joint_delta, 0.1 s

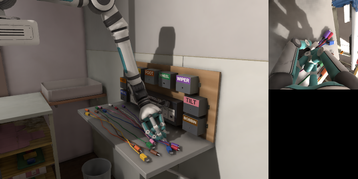R joints 10 86 78 93 -39 53, 579 -248 18, 7 -65 -75, -96 -26 13, 17, tips 0 -20 147, -20 6 99, 9 13 147, -7 11 146, 9 3 130. Torso joints 970. Base. Camera 85 -833 415, 51 83 -24, 85 -53 -2

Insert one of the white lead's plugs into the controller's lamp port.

R499503492505500494501t500501499i500500500m500500500r499499501l500500500 B500500500
